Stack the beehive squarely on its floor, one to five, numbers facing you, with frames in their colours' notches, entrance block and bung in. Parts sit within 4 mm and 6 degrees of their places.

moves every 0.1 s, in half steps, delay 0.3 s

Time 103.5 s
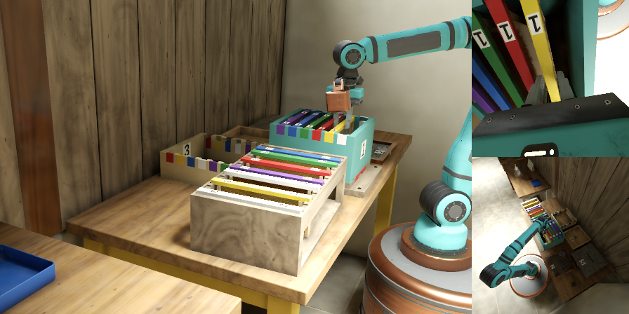C518 R589603657500600500589500455027

R481408469500514500500
R469424448500522500500
R452454422500532500500
R443480404500540500500
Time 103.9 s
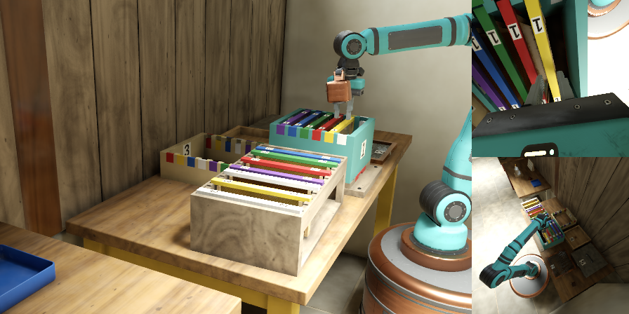C518 R589593657500600500589500454027

R436500392498544501500
R434510388498546501500
R432514389498546501500
R432516389498546501500
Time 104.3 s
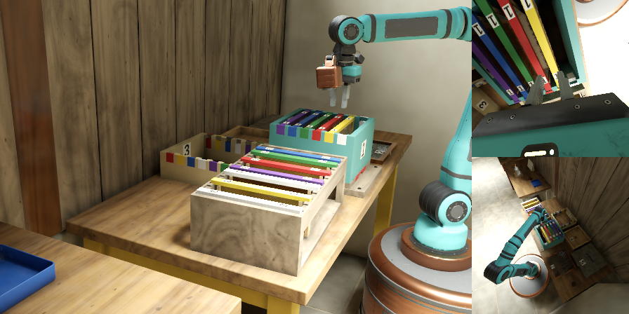C518 R581583645500600501580500440027

R433518391498546501500
R435518390498546501500
R433518391500546500500
R432518389500544500500
